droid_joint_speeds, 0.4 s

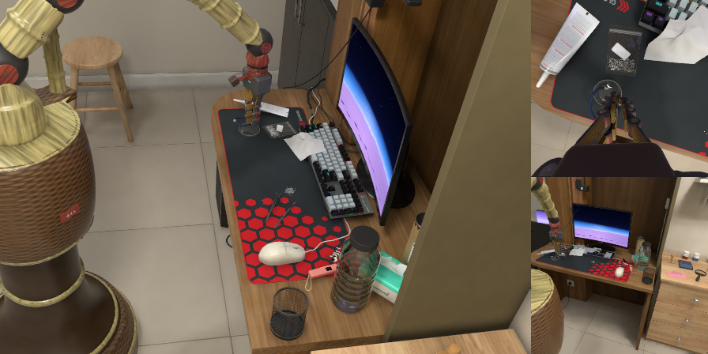R joints -67 46 31 58 0 45 0, 312 664 70, 1 0 -100, 92 -38 0, 7. Torso joints 267. Camera 1196 -675 1193, -40 65 -65, 82 57 7

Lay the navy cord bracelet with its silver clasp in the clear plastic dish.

[-0.05, 0.03, -0.01, -0.02, 0.00, 0.01, 0.05, 1.00, 0.000]
